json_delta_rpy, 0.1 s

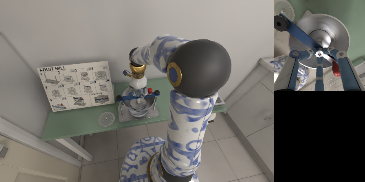R 436 46 1007, 0 -2 -100, 20 -98 2, 15, tips 0 -16 145, 14 9 145, -12 8 145. Base. Head -11 50. Camera 14 136 1549, 63 -12 -77, -19 -98 0

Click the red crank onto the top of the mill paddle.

{"arm": {"position": {"x": -0.6, "y": -0.8, "z": -2.7}, "rotation": {"roll": 0.1, "pitch": 0.3, "yaw": 0.0}, "grip": 0.28, "thumb": {"thumb_x": 0.0, "thumb_y": 0.2, "thumb_z": -1.2}, "index": {"index_x": -0.1, "index_y": 0.9, "index_z": 2.5}, "middle": {"middle_x": -1.0, "middle_y": -1.2, "middle_z": -0.3}}}
